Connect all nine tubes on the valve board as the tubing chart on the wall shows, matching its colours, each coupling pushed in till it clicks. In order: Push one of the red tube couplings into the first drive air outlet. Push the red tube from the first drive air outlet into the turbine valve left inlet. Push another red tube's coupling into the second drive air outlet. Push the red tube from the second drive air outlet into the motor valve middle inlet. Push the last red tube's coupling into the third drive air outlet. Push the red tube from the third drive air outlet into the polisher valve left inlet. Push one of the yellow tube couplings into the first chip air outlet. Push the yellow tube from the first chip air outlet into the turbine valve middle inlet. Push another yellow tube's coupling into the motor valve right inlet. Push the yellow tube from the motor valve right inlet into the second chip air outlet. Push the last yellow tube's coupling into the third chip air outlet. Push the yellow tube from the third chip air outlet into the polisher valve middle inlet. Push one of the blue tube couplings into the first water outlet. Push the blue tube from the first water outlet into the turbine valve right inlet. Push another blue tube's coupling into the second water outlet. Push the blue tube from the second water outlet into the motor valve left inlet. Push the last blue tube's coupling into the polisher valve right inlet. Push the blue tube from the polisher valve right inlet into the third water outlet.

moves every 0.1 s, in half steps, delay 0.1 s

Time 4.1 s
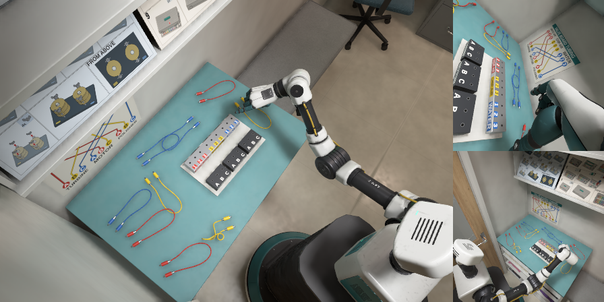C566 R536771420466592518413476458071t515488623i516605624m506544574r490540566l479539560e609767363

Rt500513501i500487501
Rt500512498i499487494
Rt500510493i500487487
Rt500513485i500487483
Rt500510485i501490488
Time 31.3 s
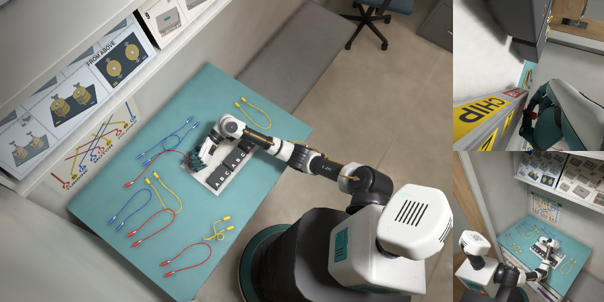C566 R476805376412547489512501401000t519536606i518558608m507545563r490543556l478541551e586786375

R512506499
R511506501
R506506505
R502504503
R501504502t503520486
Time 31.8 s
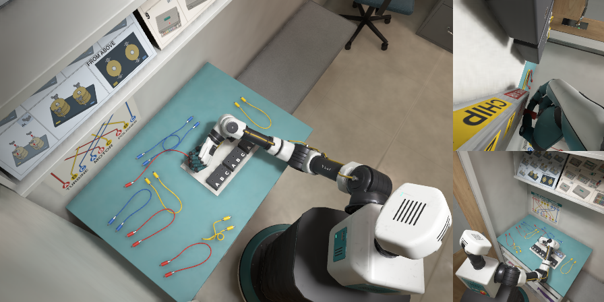C566 R477805376412547489512501401000t519537606i518558609m507545563r490543556l478541551e587787375

R501504502
hold
hold
R502500503t502511494i503488493
R502498503t500501500i500499500
R502496503t500498500i499502500
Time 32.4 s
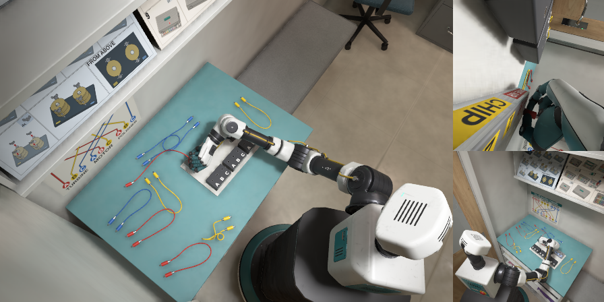C566 R477805376412547489512501401000t520537606i521559609m507545563r490543556l478541551e587786375

R507494502t500494501i497503499
R524486502t499489501i498509499m500499503r500499502l500499501
R548478503t499491501i499508498m500499507r500498506l501497503
R580468509t498495500i499505499m500498507r500499504l501498505
R598458512500500500500t499499499i500500499m500499507r500497504
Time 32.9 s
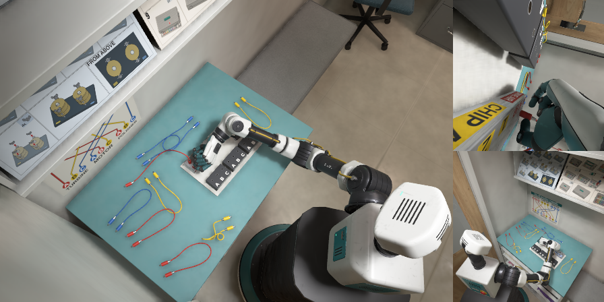C566 R483803377412547490512501401014t518527607i517568608m507544568r490542560l478539553e592787378

R581434523499506493500i500499500m500500505r500498504
R548412536498514484500i500499500r500499505l500500502
R511398553493526475500
R488396565489538470500l500500502
R476416570482548471500
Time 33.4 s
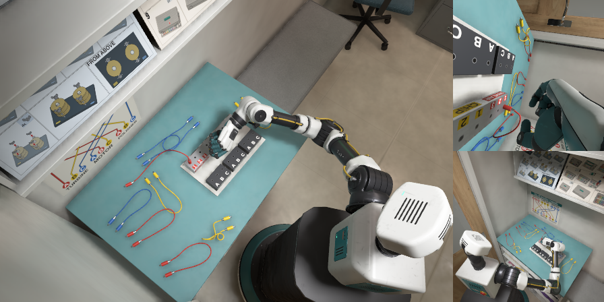C566 R497785387418558500499498400014t518527606i517567607m507544574r490540566l478539557e610773396

R472442568476554473500l501500502
R476470564470556475500
R480486559467556477500
R487500555466556476500
R492504552468556475500
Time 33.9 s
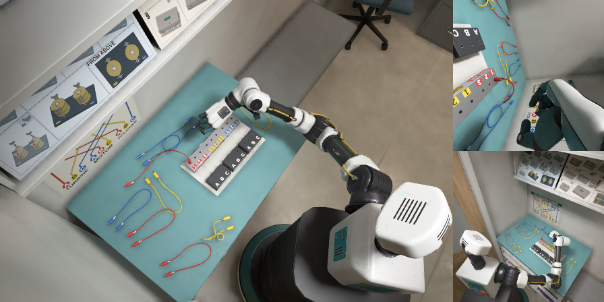C566 R491776405439577516453481414014t518527606i517567607m507544574r490540566l479539559e601769397

R497506548469556476500
R501508547467558477500
R503508546467558480500
R503508546468556482500
R503506543471554482500
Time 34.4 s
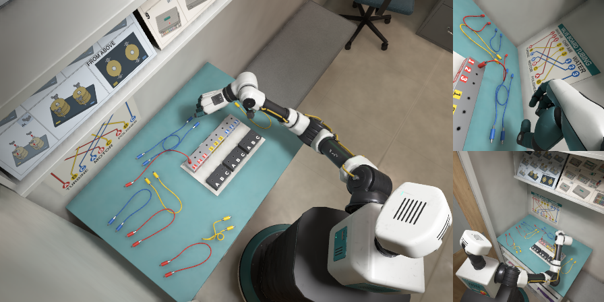C566 R492779418464592515415475454014t518527606i517567607m507544574r490540566l479539559e596771395

R504504540473550485500
R504502535479544489500
R504498528483534491500
R504498515489520496500
hold
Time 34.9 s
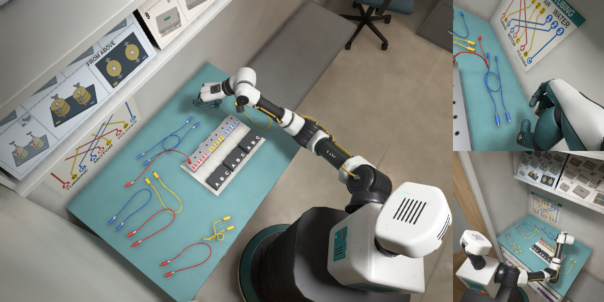C566 R493781426479598506402479493014t518527606i517567607m507544574r490540566l479539559e591770393

hold
hold
E498500
E481498
E452495
E420492
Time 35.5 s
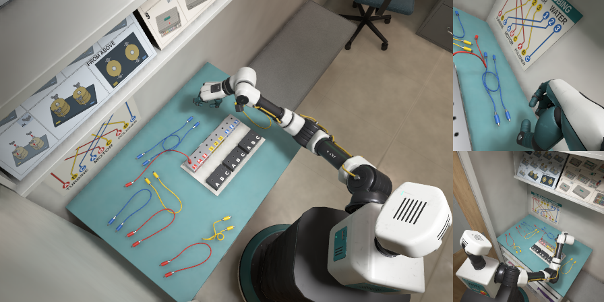C566 R493781427479598506402479494014t518527606i517567607m507544574r490540566l479539559e591770393

E399490
E397490
E416492
E448495
hold
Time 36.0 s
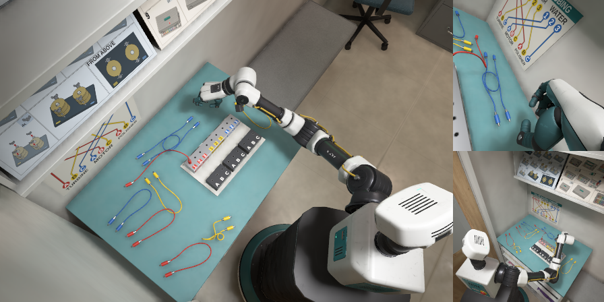C566 R493781427479598506402479494014t518527606i517567607m507544574r490540566l479539559e591770393

hold
hold
hold
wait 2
B500501502
B501505510
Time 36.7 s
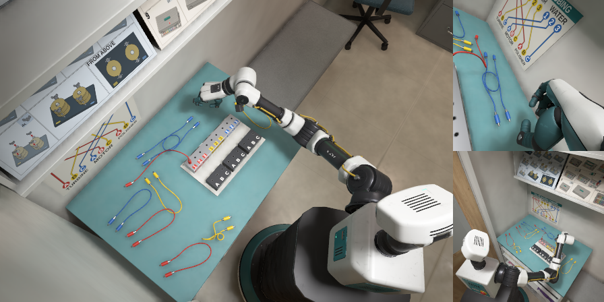C566 R493781427479598506402479494014t518527606i517567607m507544574r490540566l479539559e591770393

B502512524
B502521540
B502528553
B503532562
B503535567
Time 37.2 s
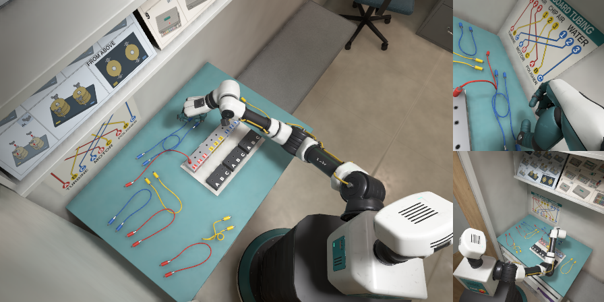C566 R475781404478598503404479483014t518527606i517567607m507544574r490540566l479539559e576771381

B503535568
B503533564
R505496503 B502529557
B502523544
B502516530
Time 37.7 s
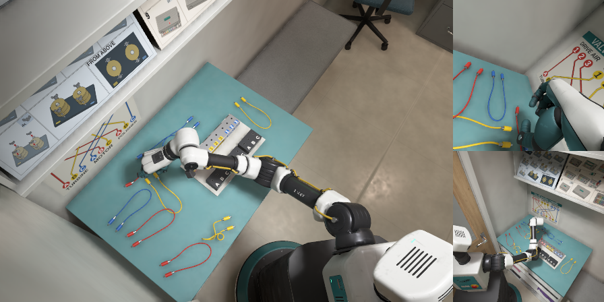C566 R446781348478598498411479460014t518527606i517567607m507544574r490540566l479539559e550770352

B501507515
hold
hold
hold
hold
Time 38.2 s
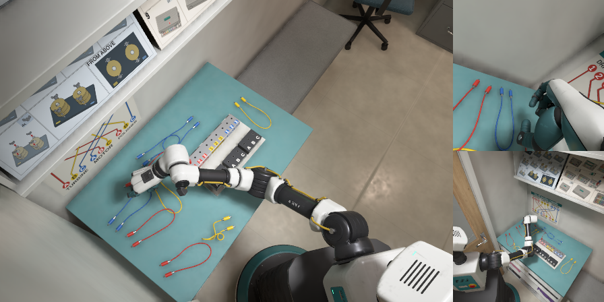C566 R441781336478598496413479455014t518527606i517567607m507544574r490540566l479539559e545770344

hold
hold
hold
hold
R495506509493516499500
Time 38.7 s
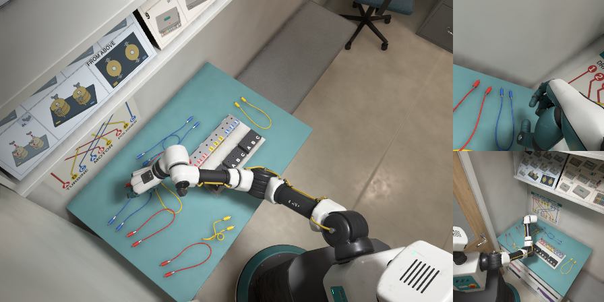C566 R441781335478598497413479455014t518527606i517567607m507544574r490540566l479539559e545770344

R485516516484536496500
R478526524477550495500
R477528528474556495500
R479532532473560497500
R479532535473562497500
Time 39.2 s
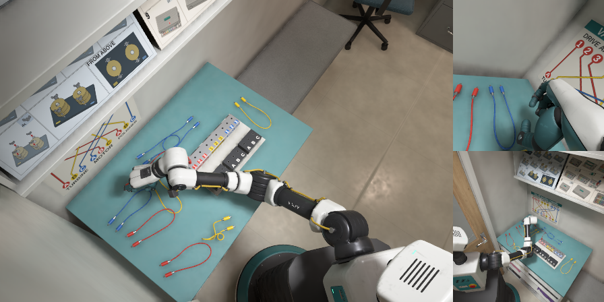C566 R437786340479597489403478486014t518527606i517567607m507544574r490540566l479539559e545773341

R480534533473562500500
R480534533473562500500
R483536533472562501500
R483536533472562501500
R486536533473562503500
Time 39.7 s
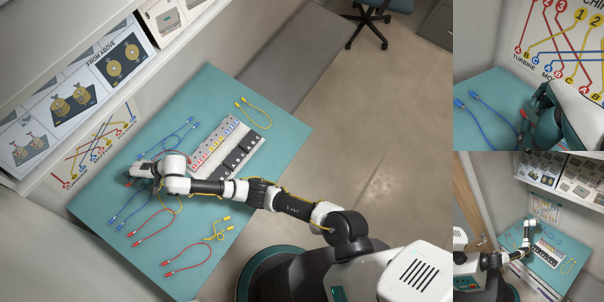C566 R431795348472594478411483542014t518527606i517567607m507544574r490540566l479539559e544777335

R487534532475560504500
R490532529476558505500
R494530524479552505500
R497522519482542505500
R498516514487532505500
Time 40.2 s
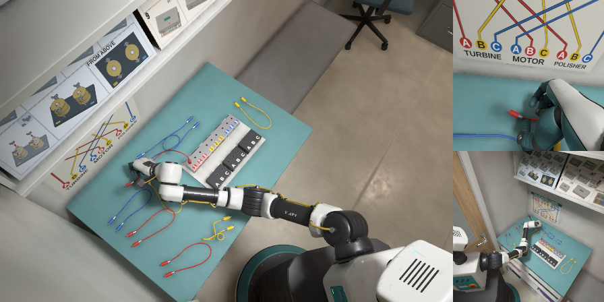C566 R427804356458587475443495582014t518527606i517567607m507544574r490540566l479539559e540778328

R500508508493518502500
hold
hold
hold
R483516489501490501500
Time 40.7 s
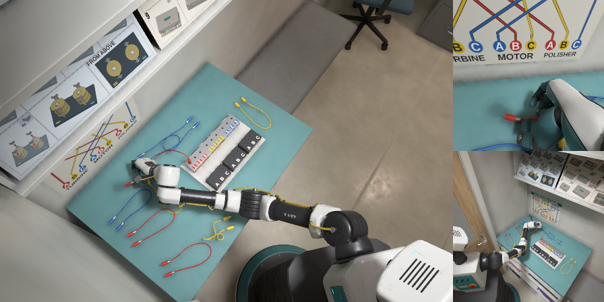C566 R426807358453585476456500590014t518527606i517567607m507544574r490540566l479539559e539778326

R464536480500480503500
R462546479499484501500
R475540485500492500500
R491528492
R500516497
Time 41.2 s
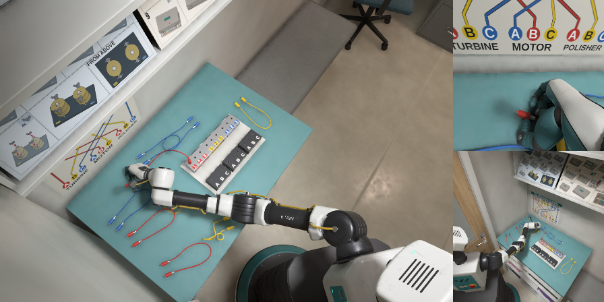C566 R419816355455585471447501585014t518527606i517567607m507544574r490540566l479539559e532772321

R504508498
hold
R506502497
hold
hold
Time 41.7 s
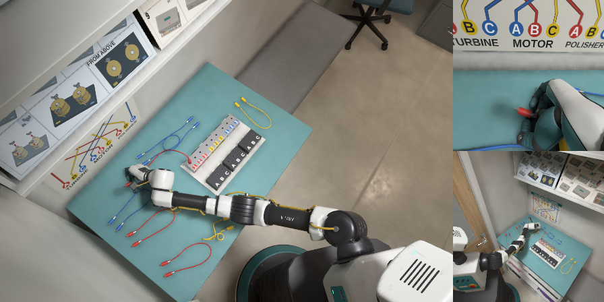C566 R419818355455585472447500585014t518527606i517567607m507544574r490540566l479539559e531771319

hold
R503500497
Rt500505500i501495500
hold
Ri501495500
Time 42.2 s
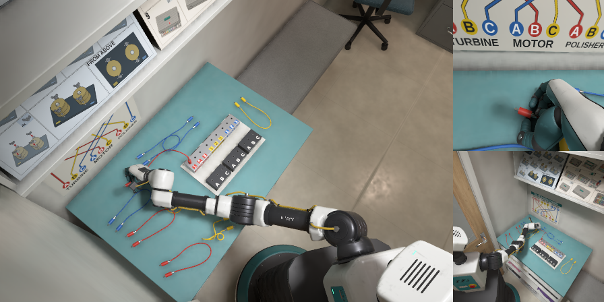C566 R419818355455585472447500585010t518529606i518565608m507544574r490540566l479539559e530771319

Ri500495500
Rt500501500i500495500
Rt500497500i500495500
Rt500496500i501495500
Ri501495500
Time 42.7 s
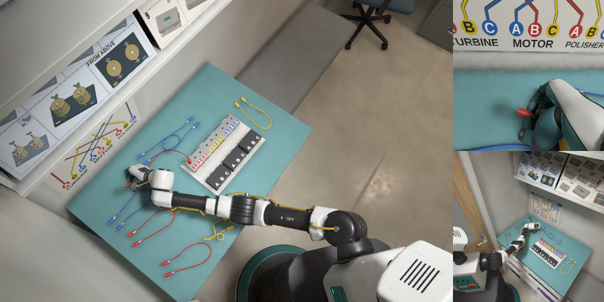C566 R419818355455585472447500585005t518531606i518558608m507544574r490540566l479539559e530771319

Ri501495500
Ri500495500
Rt500501500i500499500
Rt500505499i500497498m500500499r500500499l500500499
Rt500507498i501495497m500500497r500500497l500500498
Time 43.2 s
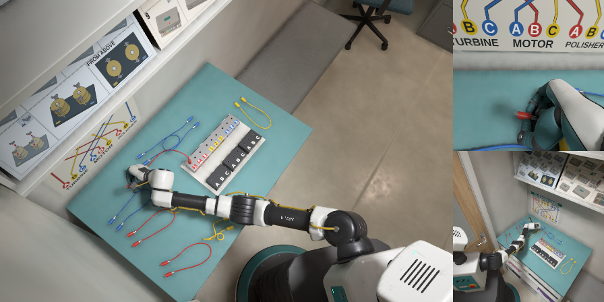C566 R419818355455585472447500585005t517528606i519553608m507544574r490540566l479539559e530771319

Rt500507497i501494496l500500497
Rt500507497i501493496m500500497r500500497
Ri502492496m500500497r500500497l501501497
Rm500500497r500500497
Rt500506496i502491495m500500497r500500497l501501498
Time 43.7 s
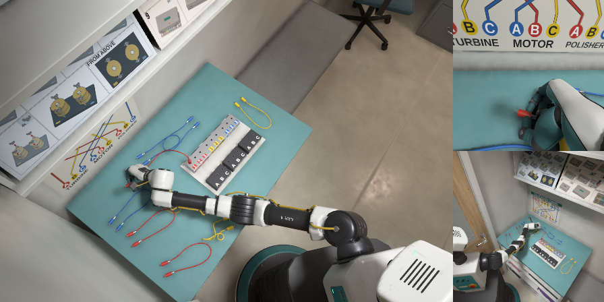C566 R419818355455585472447500585001t518533607i519554609m507544569r490540562l479540555e530771319

Rm500500497r500500497l500500498
hold
R506498497m500500497r500501497l500500498
R506482497
R507462498500500500500
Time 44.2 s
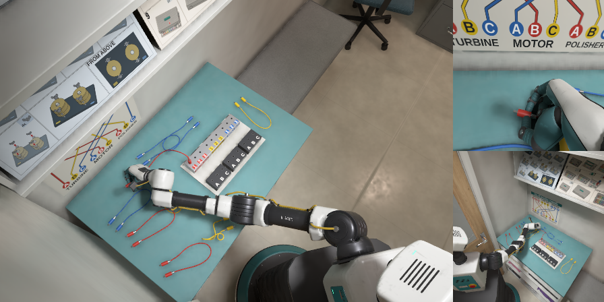C566 R419818355455585472447500585001t519533607i520555609m507544565r490541558l479540553e531771319

R511432502507498498500m500501498r499501499l500501499
R524412506514496494500
R547402511528492488500
R571406514539488479500r500501499l500501499
R588410513546486477500
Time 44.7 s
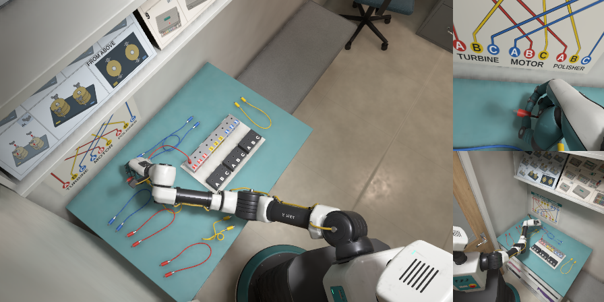C566 R426801357461590482444492582002t519533607i520555609m507545563r490542557l478541551e535775324

R595410512547484475500
R601414509547486478500
R601414506547486478500
R605422501550486478500
R607426496551484477500
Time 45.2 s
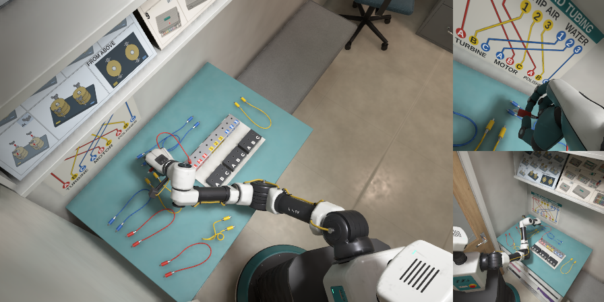C566 R450780361478596517431473567002t519533607i520555609m507545563r490542556l478542551e547780335

R610448487554480474500
R607472479553476472500
R601504468553472470500
R592528462550468467500
R588552470547468464500
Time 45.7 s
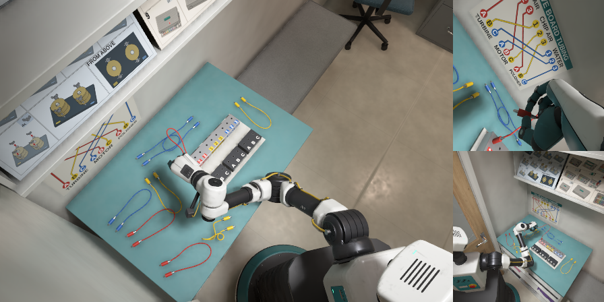C566 R476773358491583555414465537002t519533607i520555609m507545563r490542556l478542551e562784344

R589564484545472463500
R582564502544478464500
R574558514540484466500
R560544517533488470500
R544530514525492476500
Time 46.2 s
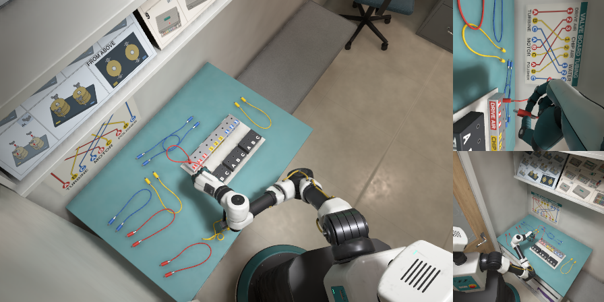C566 R496787358498559581402485509002t519533607i520555609m507545563r490542556l478542551e586788350

R526516507514496485500
hold
R501500499501500499500
hold
R500498497
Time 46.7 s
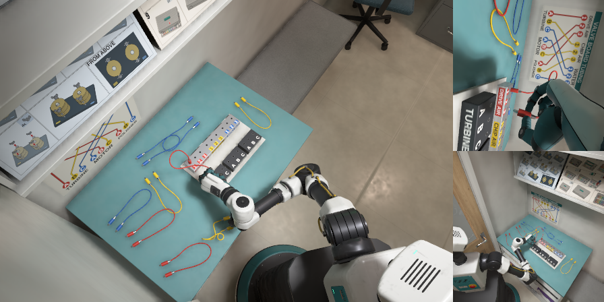C566 R501790360500552586400493505002t519533607i520555609m507545563r490542556l478542551e592785353

R500506497503502497500
R499526499508502494500
R497542497510502493500
R498544496507500495500
R500534497
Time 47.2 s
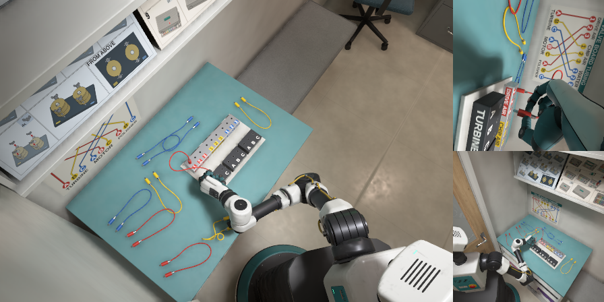C566 R501795360503548588400496506002t519533607i520555609m507545563r490542556l478542551e593791346

R501522499
R501514499
R500510497
R500506494
R500504492
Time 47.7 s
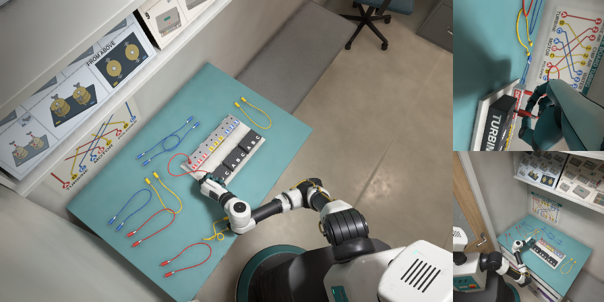C566 R501801360503547588400496505002t518533607i520555609m507545563r490542556l478542551e596794343

R500504492
hold
R501500496
hold
hold
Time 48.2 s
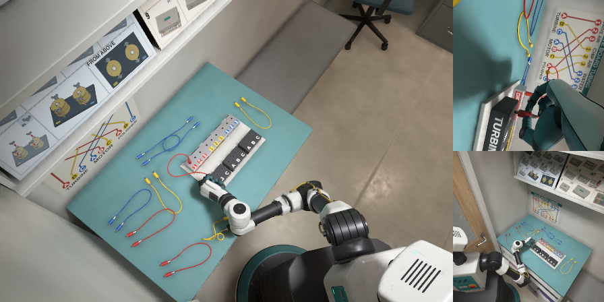C566 R501801359503547588400496505002t518533607i520555610m507545563r490542556l478542551e596795341

R504500496t501508496i501487493m500500501l500500501
R505502494t501515491i502481487m500500502r500500501l501499501
R507506495t503522486i505476481
R506508497t503523485i506476480m499500500
R507514498m500500499r500501499l500501500
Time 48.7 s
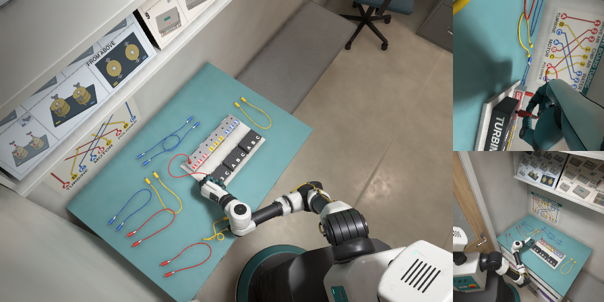C566 R501802359502547588400496505001t517533607i519555610m507545564r490542557l478541552e597795340

R507518498i506475480l500501499
R508522497
R508522497
R507522498
hold
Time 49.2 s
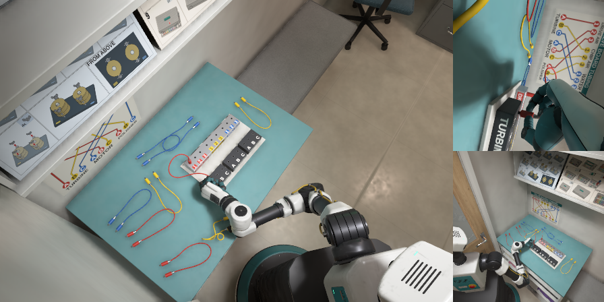C566 R501803358502547588400495505001t515535606i518556611m507545563r490543556l478542551e598796339

R507518504
R507516510i507473477
R507514507
hold
hold
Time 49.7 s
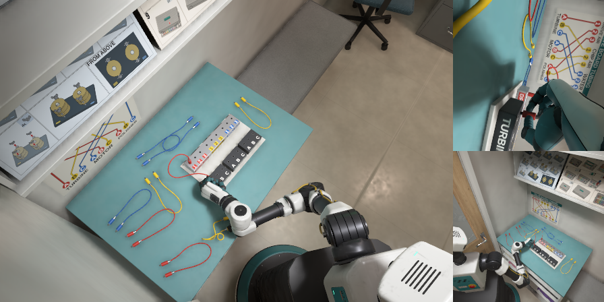C566 R501804359502547588400495505000t515535606i518556611m507545563r490543556l478542551e598796340

hold
R507512498
R508512497
R511512497
R514512497
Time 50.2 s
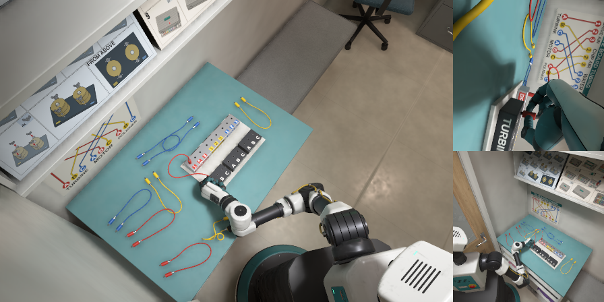C566 R501804359502547588400495505000t516535606i518556611m507545563r490543556l478542551e598796339

R513512504
R510512509
R506512508
R502512507
R501512499
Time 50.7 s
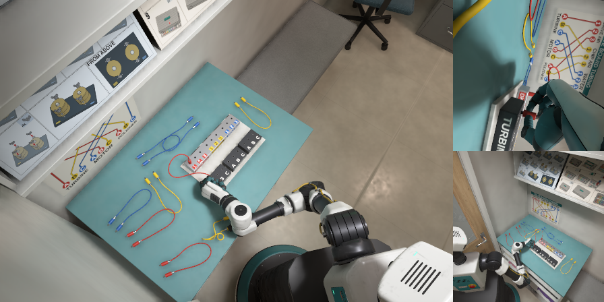C566 R502804359502547588400495505000t516536606i518557611m507545563r490543556l478542551e598795340

R502510491
R507510493
R508510497
R508510500
hold
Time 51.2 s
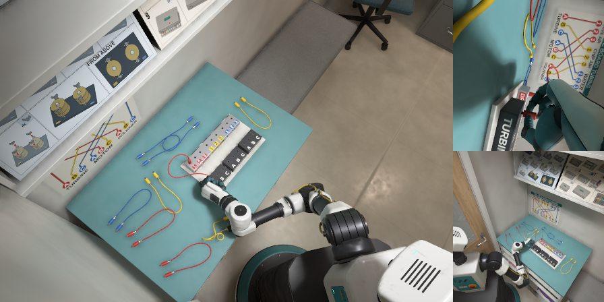C566 R501805359502547588400495505000t515536606i518557611m507545563r490543556l478542551e598796339

R507510501
hold
hold
R506504500
R504498498
R504496498
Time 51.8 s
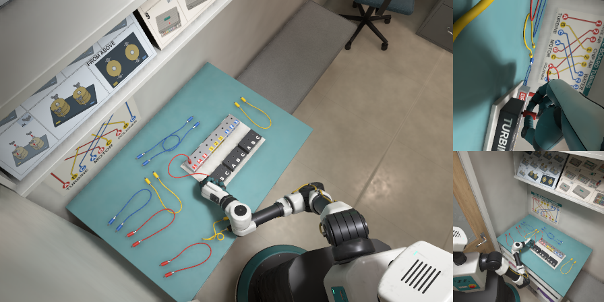C566 R501805359502547588400495505000t516535606i518557611m507545563r490543556l478542551e598796340

R504492498501500499500
R504490498
R504488496
R504490496
hold
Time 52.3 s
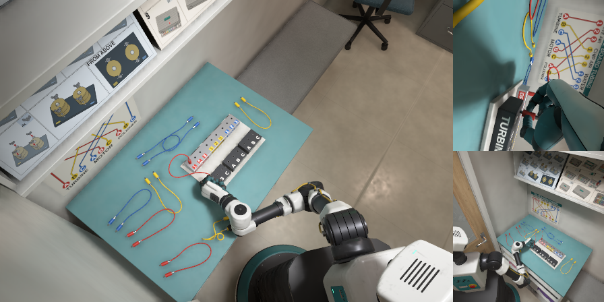C566 R502804359503547588400496505000t517535607i518556611m507545563r490543556l478542551e598795340

hold
Rt503521486i506476481
Rt502517489i505479485m500501499r499501499l500500499
Rt502512492i504483489m500501498
R499498499t501511493i503485490
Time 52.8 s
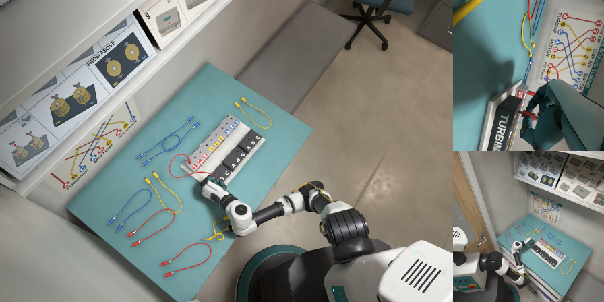C566 R502803359503547588400496505001t517534607i518555610m507545563r490543556l478542551e598795340

R497500497
Rm500500501l500500501
Rt502513492i503484489
R499500499t502515491i503482488r500500501
Rt503517489i504480486
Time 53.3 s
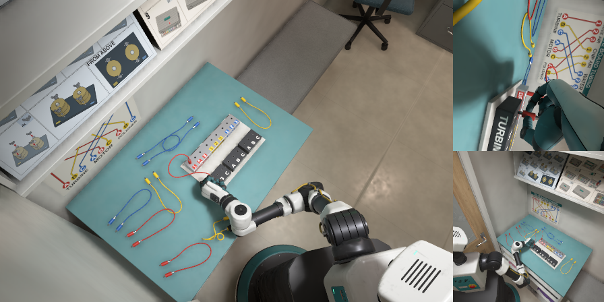C566 R502803359503547588400496505001t517534607i519555610m507546562r489544555l477542550e597796340

Rt504519488i505478484
Rt504518489i505479485l501500500
Rt503516490i504481487
Rt503514492i504483489
R499498499t502512493i503485490
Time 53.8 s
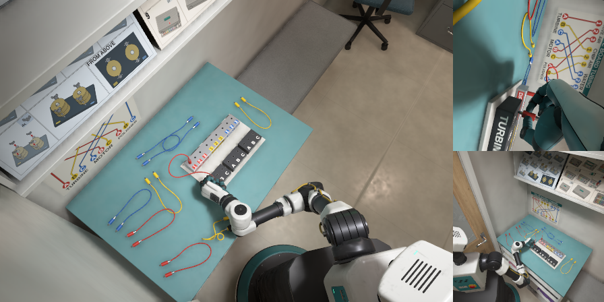C566 R502803359503547588400496505001t517534607i518555610m507546562r489544556l478542551e597796340

R500496497t502511493i503486491
R500492497t502510494i503487492
R500490497t502508495i502489493
R500488497t501505497i502492496
R500488497m500499501r500499500
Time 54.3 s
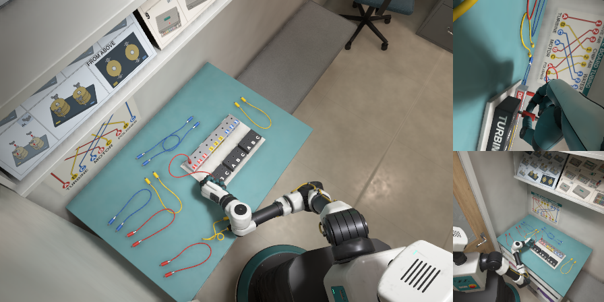C566 R502803359503547588400497505001t517534607i518555610m507546562r490544556l478542551e597795340

Rl501499501
Rm500499501r500499501
Rm500500501
hold
R501494499
